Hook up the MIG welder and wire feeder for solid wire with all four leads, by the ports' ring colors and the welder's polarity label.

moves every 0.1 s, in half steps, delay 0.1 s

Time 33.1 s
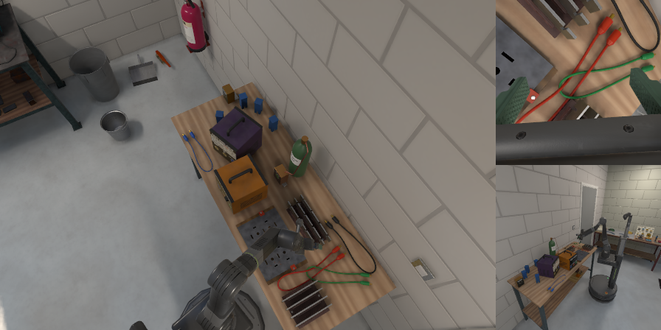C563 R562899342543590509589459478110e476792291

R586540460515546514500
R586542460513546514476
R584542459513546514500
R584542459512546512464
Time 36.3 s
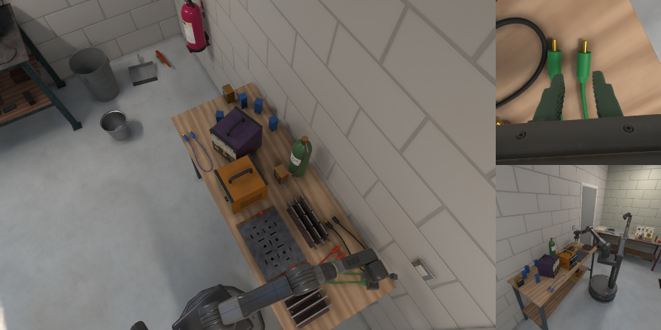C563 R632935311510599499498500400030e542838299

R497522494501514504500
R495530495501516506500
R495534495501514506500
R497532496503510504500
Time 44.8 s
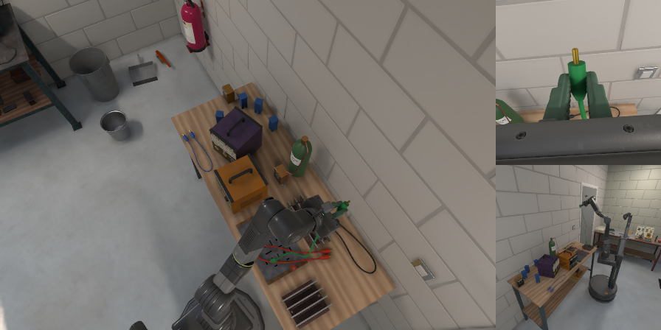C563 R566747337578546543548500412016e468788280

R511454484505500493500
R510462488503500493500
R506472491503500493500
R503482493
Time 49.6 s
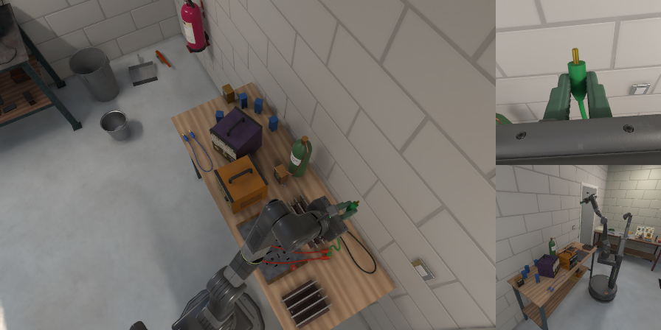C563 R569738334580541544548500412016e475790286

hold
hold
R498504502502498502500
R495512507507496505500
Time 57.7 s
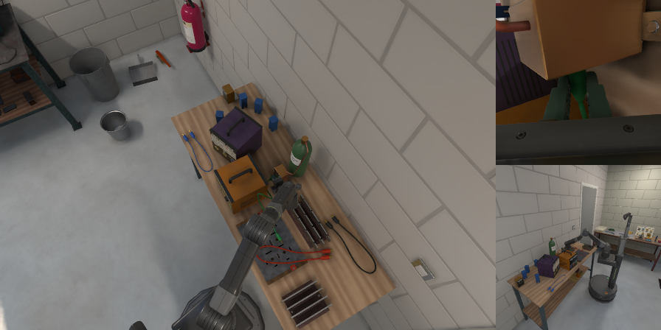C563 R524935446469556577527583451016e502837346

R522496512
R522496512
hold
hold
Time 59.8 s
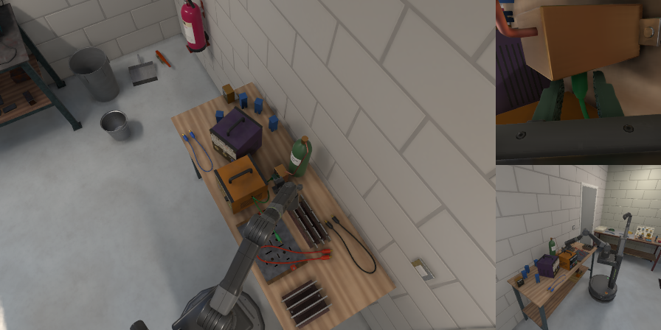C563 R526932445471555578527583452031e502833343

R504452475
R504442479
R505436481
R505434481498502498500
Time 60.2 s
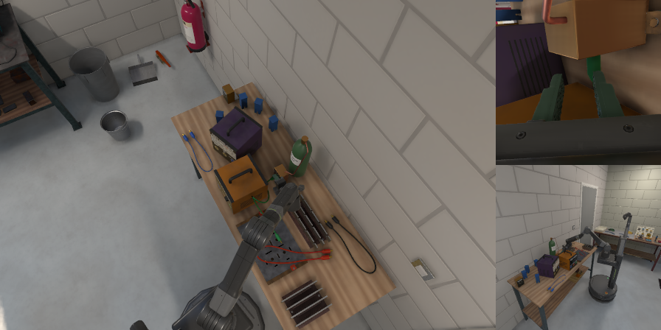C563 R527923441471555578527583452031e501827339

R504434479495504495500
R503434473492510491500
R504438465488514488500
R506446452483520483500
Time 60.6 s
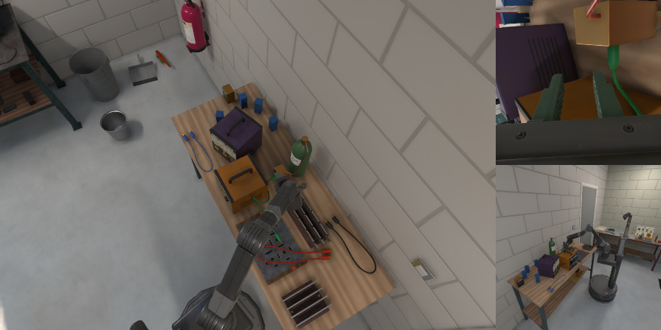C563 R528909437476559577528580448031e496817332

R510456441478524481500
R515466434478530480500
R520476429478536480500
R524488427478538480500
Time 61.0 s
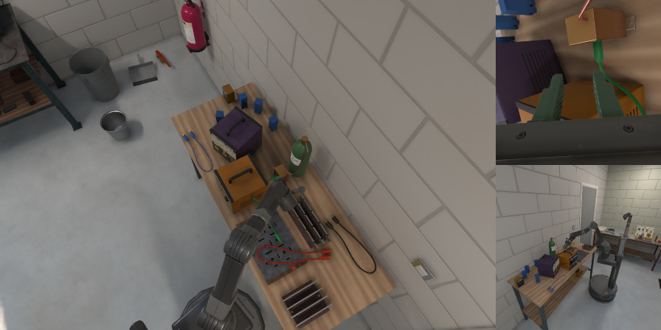C563 R530900425497571570528568432031e484806321

R526498426480540481500
R528506428481540483500
R530508428481542485500
R529510426480542489500
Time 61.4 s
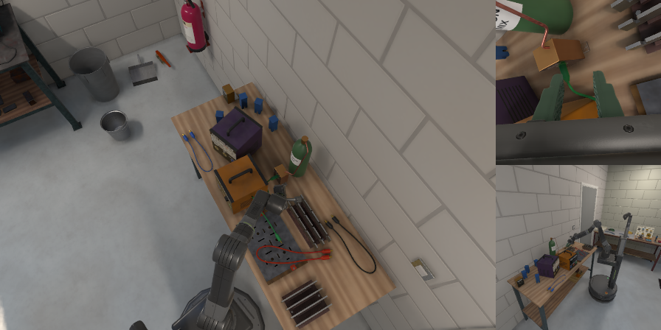C563 R536899410525579556514554417031e476800315

R528510426480542491500
R524512427479542494500
R516516432479540494500
R508520440481540495500
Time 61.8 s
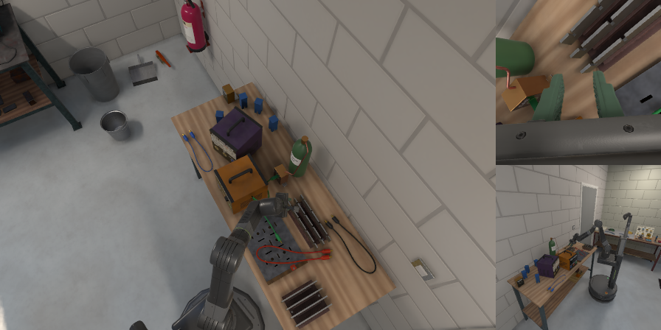C563 R542901395544584533490540409031e475799313

R499524447483542495500
R490526455483542495500
R481532461481542495500
R474534466481542495500
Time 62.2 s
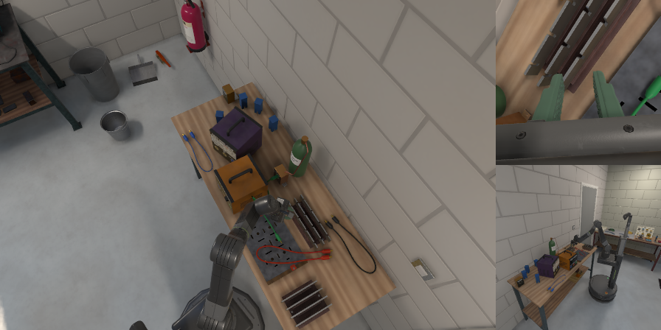C563 R542906383553585506464529411031e474801317

R472536468479542496500
R468536471480544500500
R466536471478544504500
R466534471481540505500
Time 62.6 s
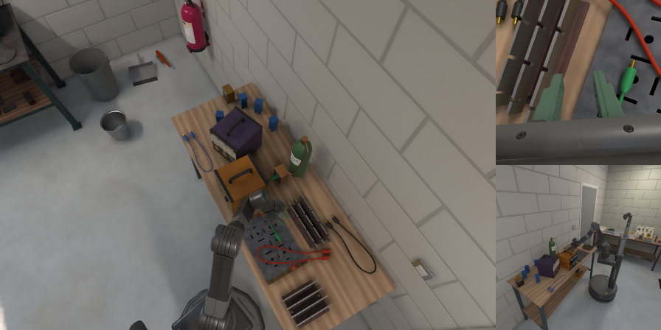C563 R535915376551582473435516426031e474809331

R469532473483538507500
R474526478485532509500
R479520483489526508500
R485514486493518505500
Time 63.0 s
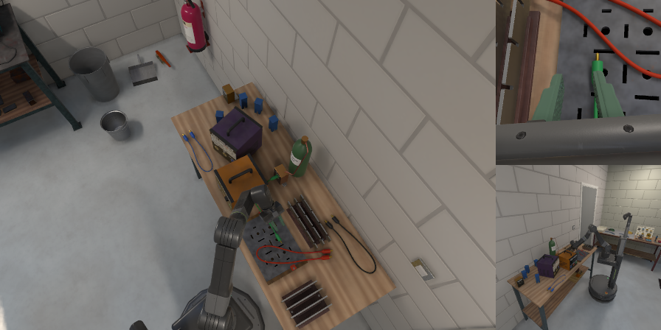C563 R529922372537579451417504444031e476816339

R490508490494512503500
R495504493498506502500
hold
hold
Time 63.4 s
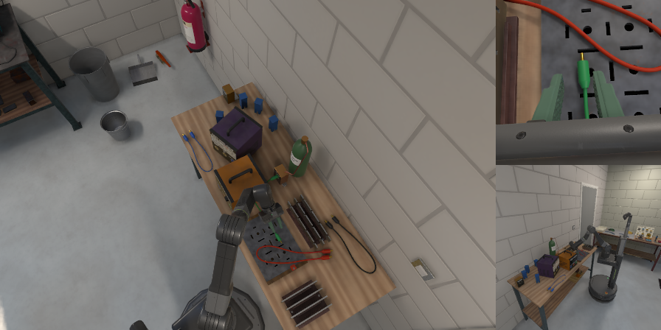C563 R527924370531578446413501450031e476818340

R500498498500500500500
hold
R501504496
R503512491502500502503
R504522487
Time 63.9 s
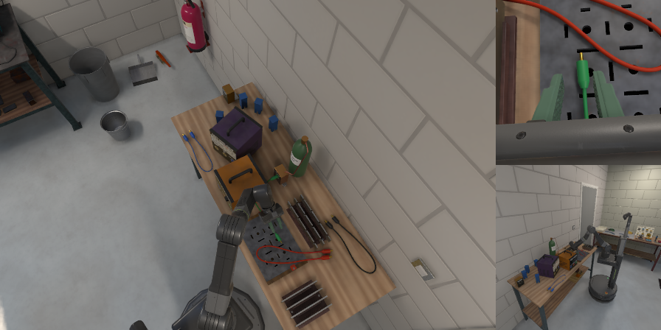C563 R527925370531578446413500450031e476818340

R503530483502498502506
R505538483504498501500
R505542481504498501500
R505538483502498502500
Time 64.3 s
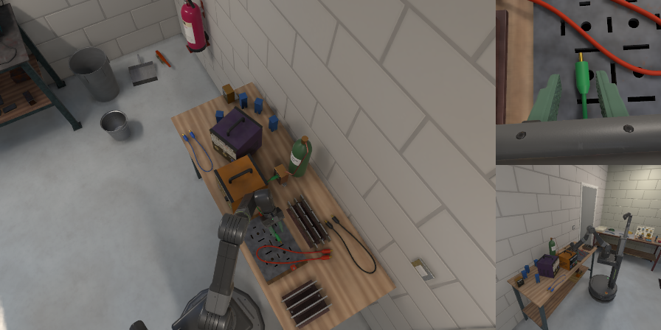C563 R528932367530580448414500450037e478819341

R502532487
R503526491
R501522496
R501514496
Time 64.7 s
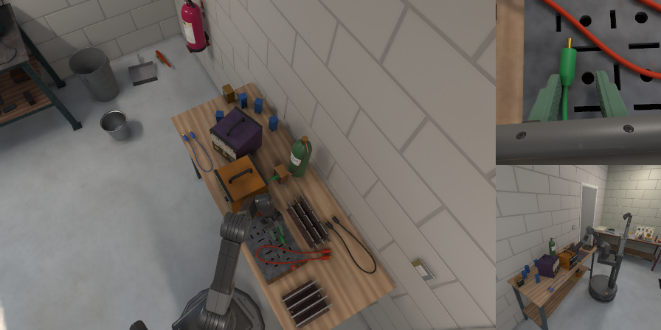C563 R529939365530580449414500449037e480822344

R499508496
hold
hold
R502498498502500502463
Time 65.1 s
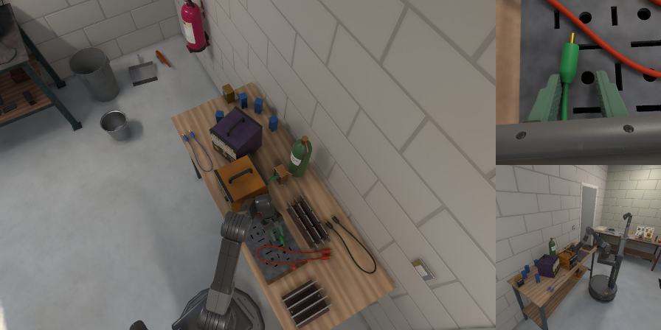C563 R529941365530580449414500449037e480823345

hold
R500498498500500500500
hold
hold
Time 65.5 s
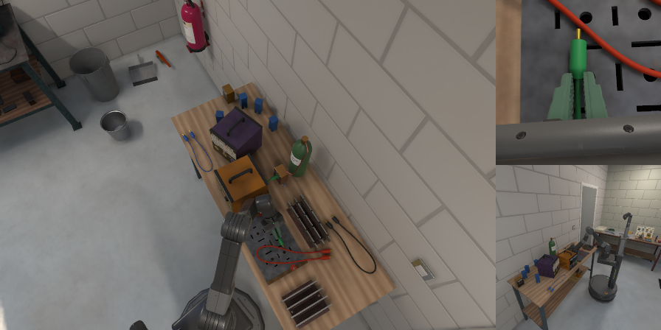C563 R529940365530581449414500449005e480823344

hold
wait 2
R501500496500500500529
hold
hold
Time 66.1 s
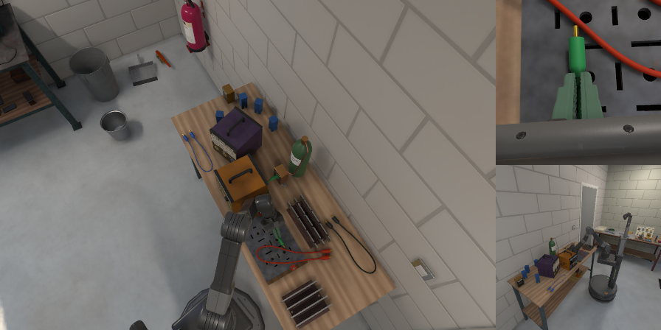C563 R529940365530581449414500449005e480823344

hold
R500498498
hold
R501498494
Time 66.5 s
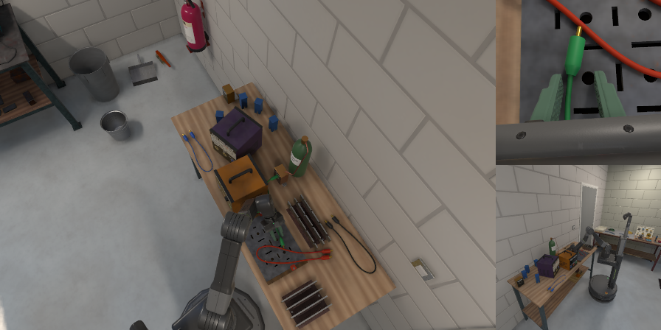C563 R529941365530581449414500449034e480823344

R506498489500498500500
R513496479500494500500
R517496471502492500500
R517496469502492500500
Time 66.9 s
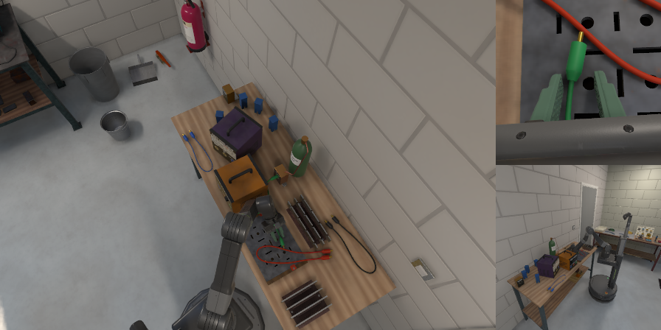C563 R530940363531580449415500447034e481822343

R514496475500494500500
R507498484
R505498493500498500500
hold
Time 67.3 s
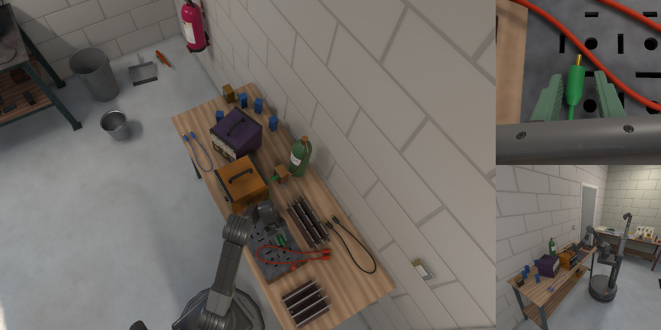C563 R533940358533581451417500444034e482820341

hold
hold
R498500498500502500500
R500500500500504500500
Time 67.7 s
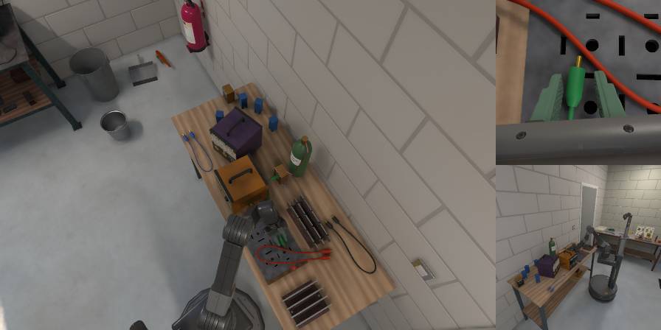C563 R534940358533581451418500443034e483820341

R500502502500506498500
R500502502500508498500
R500502502
R500500502498504500500
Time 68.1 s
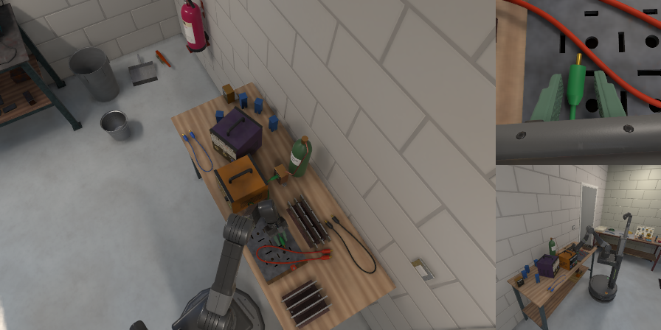C563 R534941359532580450415500447034e483821342

hold
R500500498500502500500
hold
R499498496500500500466
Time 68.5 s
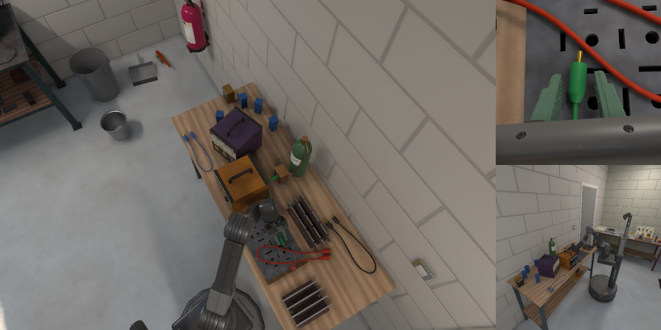C563 R534941359531580448414500448034e483822342

R500498498
hold
hold
hold
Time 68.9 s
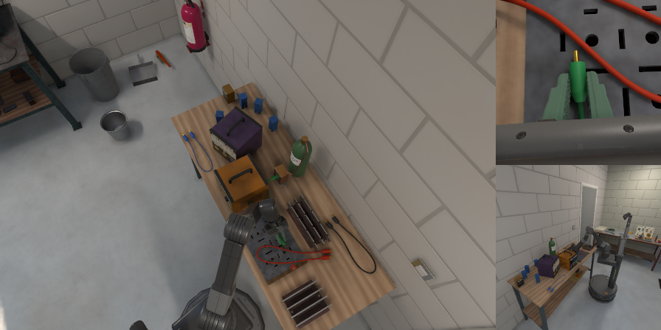C563 R534941359531580448414500448016e483822343

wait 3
R500492498
R499486496
R495474495
R488466492500498498500
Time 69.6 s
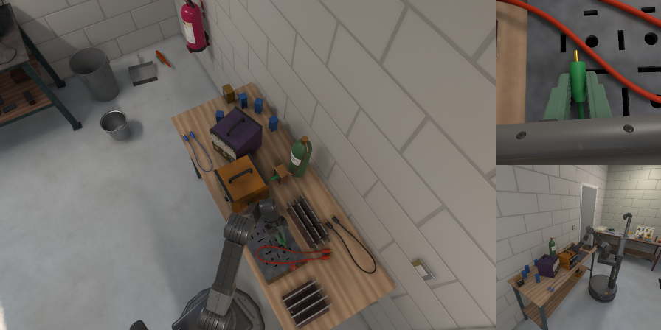C563 R534940359531580448414500448016e483821342

R478454488498494498500
R464444482495492497500
R449440478493486495500
R435442479491480495500
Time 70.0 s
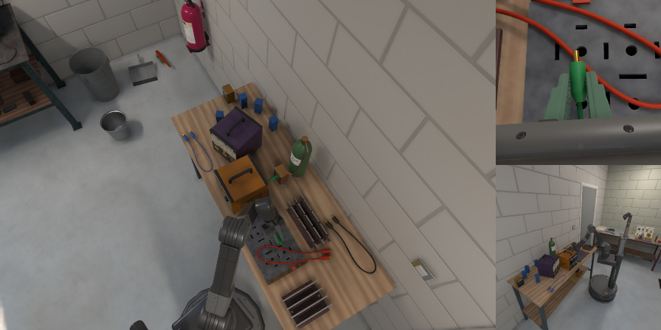C563 R529930357534579448416500445016e478815336

R424446483489474496500
R415452489489468494500
R410464498488462492500
R408474506488458492500
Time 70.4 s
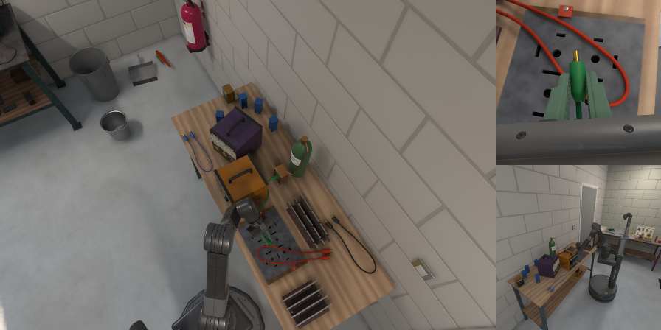C563 R513919354547573451428499430016e464806328

R409488514488458490500
R410500520490458488500
R413512524489456486500
R415520527489456486500
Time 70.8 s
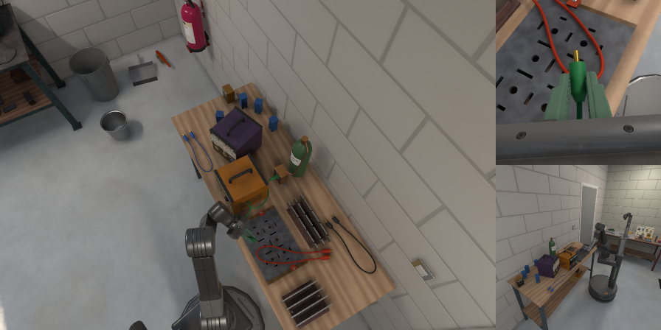C563 R491916357569563465457497410016e444805326

R419528537491460485500
R425532548494462487500
R431536559494464491500
R437538568497468492500
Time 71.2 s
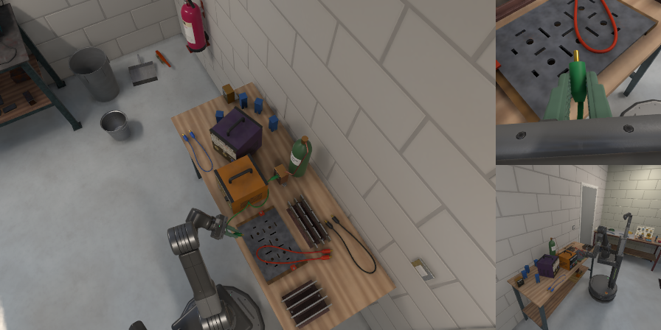C563 R476922365582554482482494402016e432811331

R444538575497472496500
R453536577498474498500
R464532569500478500500
R471526556500484502500
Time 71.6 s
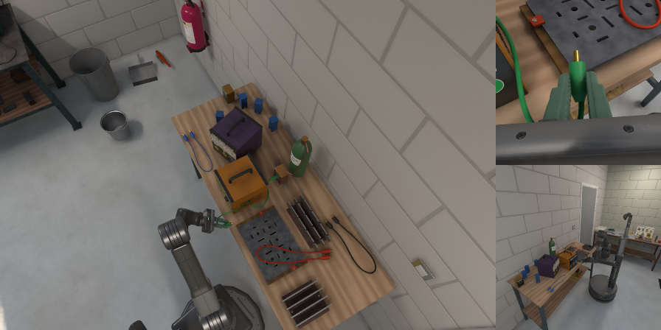C563 R463930381586550499503492400016e422821339

R481516540500488502500
R488510524500492500500
R494504511
hold
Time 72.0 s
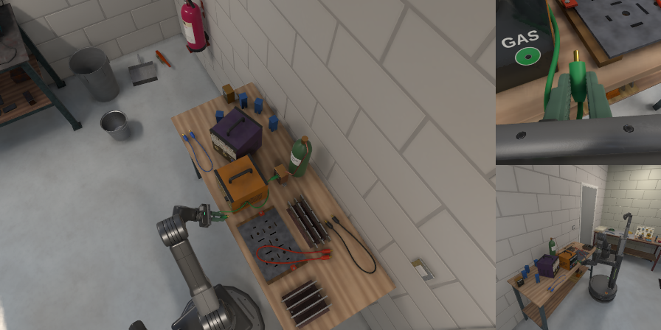C563 R459934390586551507512492401016e420826342

hold
hold
R500496500492498501500
R499492504484496501500
R497486509471494499500
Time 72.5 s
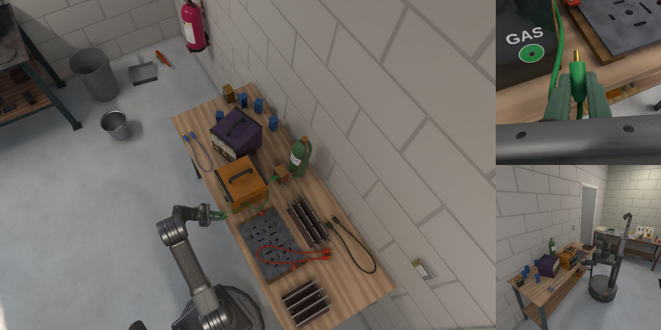C563 R458934391586551506513490401016e419826342

R498480513459494499500
R497478515454492502500
R495476517452492504500
R495476517452490506500
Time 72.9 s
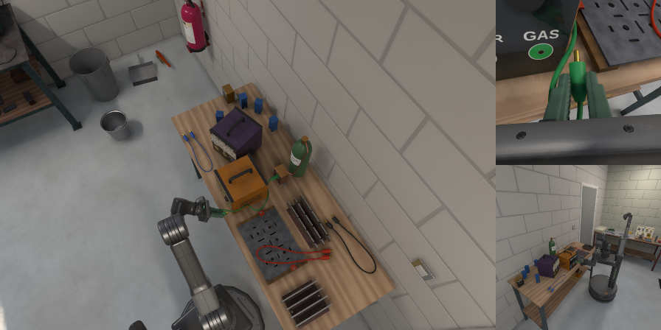C563 R457931393586552496518464409016e420827344

R495480517453490508500
R497492515455490508500
R499508514461492509500
R502524514471494507500
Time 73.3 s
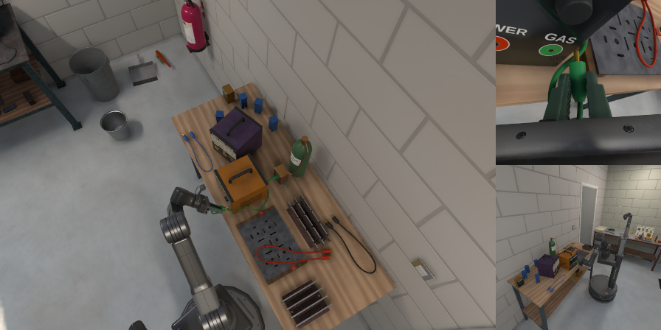C563 R456927397583553484526436428016e421829346

R506532509479496506500
R503528506489496504500
R503518504
R500508500
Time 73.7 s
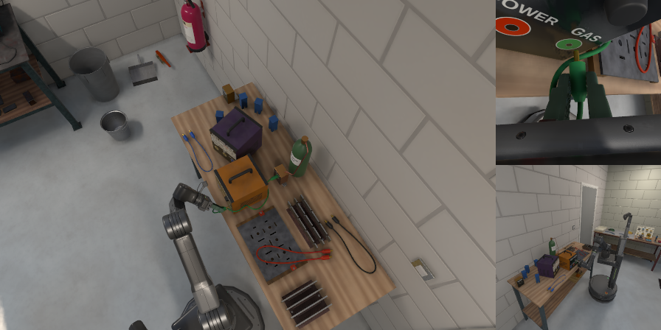C563 R457933399582553477531426441016e421836351

hold
hold
R502500500
hold
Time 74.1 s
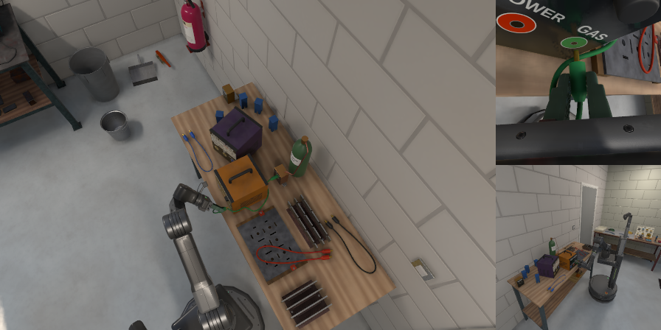C563 R457934400582553477531426441016e421837352

R500500500498500500500
R500500500493500497500
R502500500488498492500
R502498500479498487500
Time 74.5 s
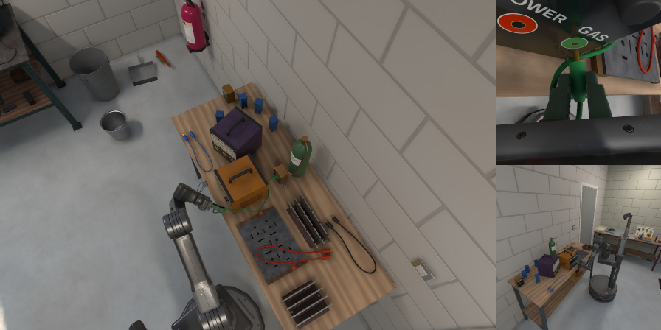C563 R457934400582551476531424442016e421838352

R502498500471500485500
R502500500467500484500
R504498499466500482500
R504498499466500482500
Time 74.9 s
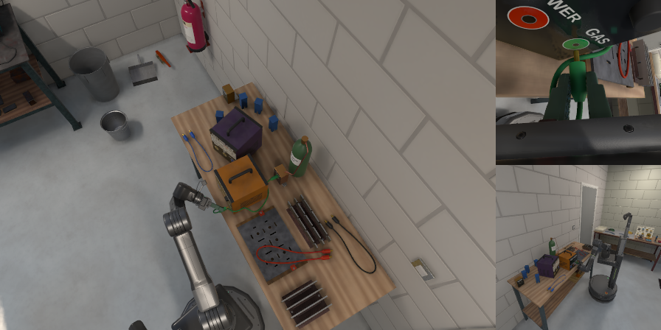C563 R457934400587537468522412458016e419847357

R504498499469500483500
R504498499478500488500
R504498499486500492500
R502498500493500497500
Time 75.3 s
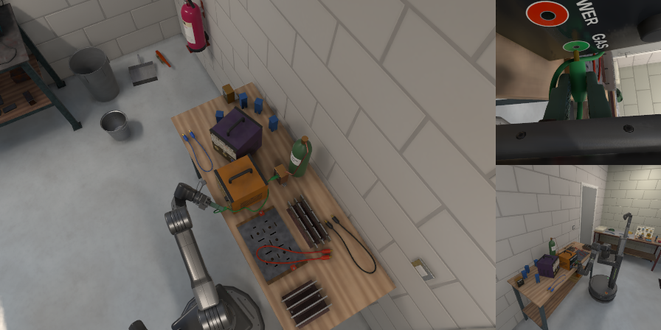C563 R458934400590519462511403479016e418857361

hold
R502498498
hold
hold
hold
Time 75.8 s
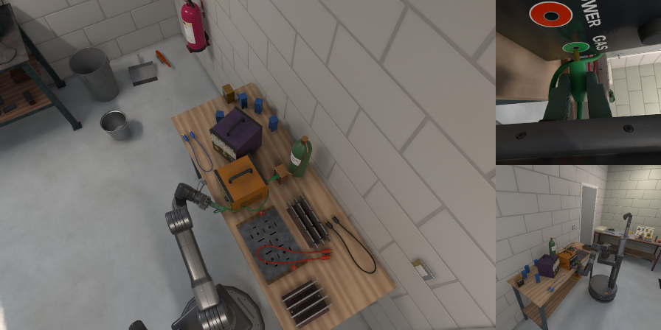C563 R458934400591516461510402482016e418858362

R504498499
R508498501
R513498502
R515498503
R517498505
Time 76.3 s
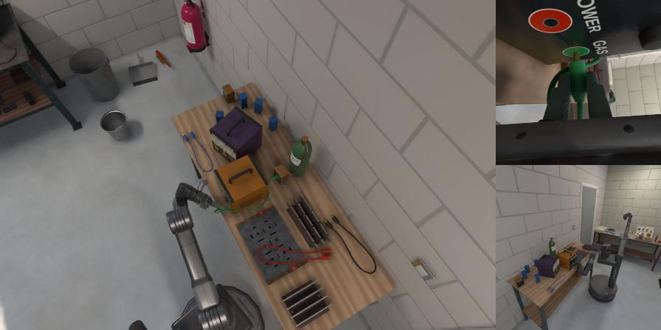C563 R460934401591517461510402482016e419858362

R519498507502498500500
R522498508
R522498508
R524498510500496498500
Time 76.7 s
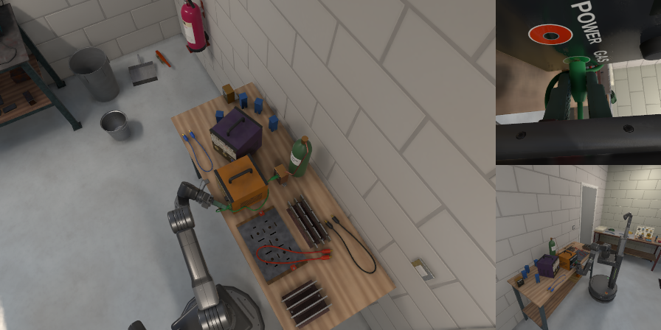C563 R462934402590517461511402481016e420858363

R522498508
R524498510
hold
hold
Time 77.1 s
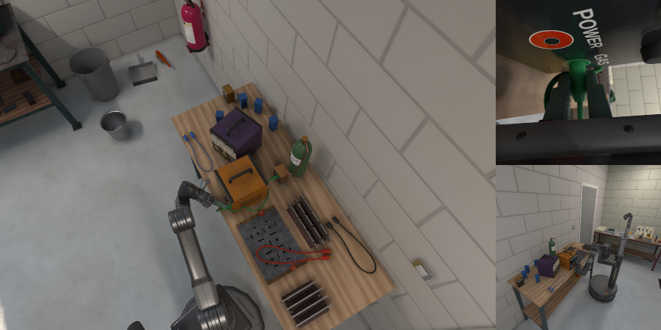C563 R462934403590517460510402482016e421859364

R513498504
R502498500502494498515
R502498498
hold
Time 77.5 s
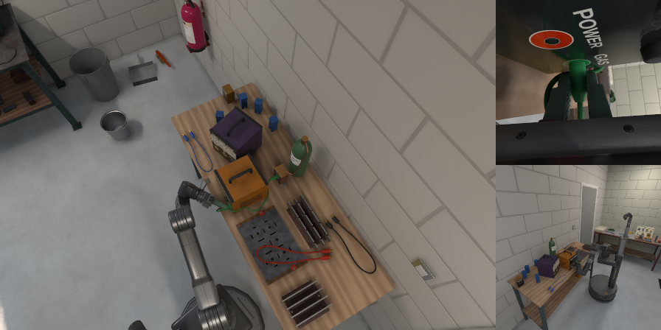C563 R462934403590516461510402481026e421859363

hold
R498500500
R494498501
R489496504
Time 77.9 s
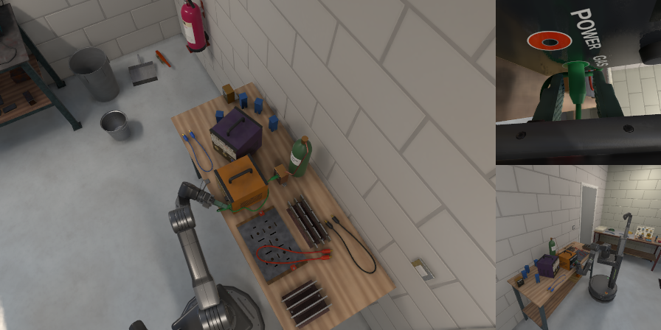C563 R462934403591516462509402482031e421858363

R479492508
R472490511500498502500
R468482512502498502500
R467476510505498503500
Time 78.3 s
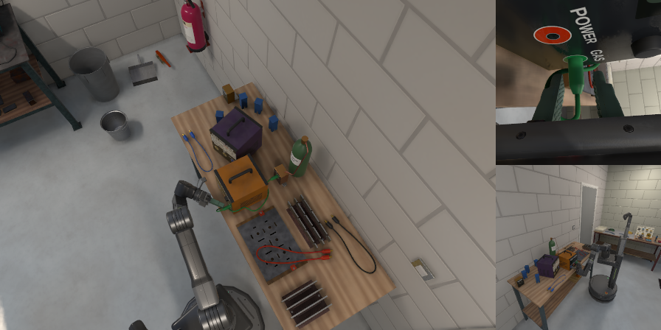C563 R457932405591517463510402482031e419859363

R478470500508494509500
R492466487510490512500
R512458474516486520500
R530454462521484525500
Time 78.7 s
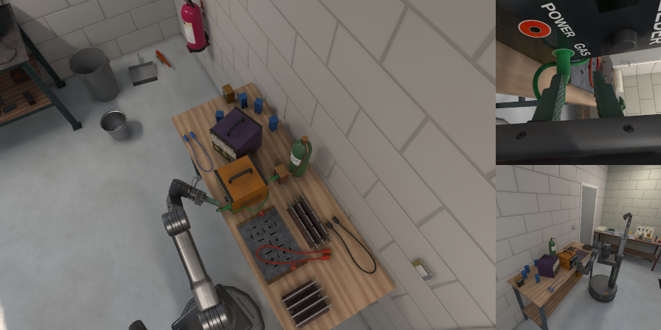C563 R454926404592525469518405476031e416852358

R546448449524484530500
R554446440522482535500
R560444437521482537500
R560446437519482537500
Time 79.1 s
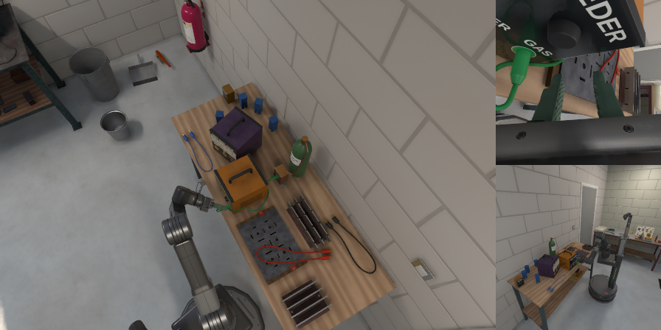C563 R464915394586550487543417466031e425823343

R563452442516482536500
R569460451514484534500
R577470464511486528500
R585480477508486525500
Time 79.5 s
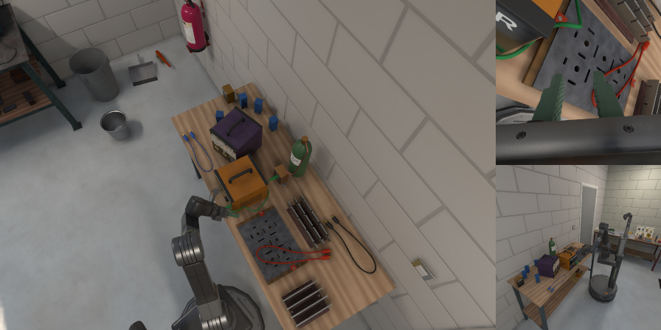C563 R478906382571571504567435464031e441801319

R596492489508486521500
R606502500507486515500
R611510507506486511500
R612512513506486511500
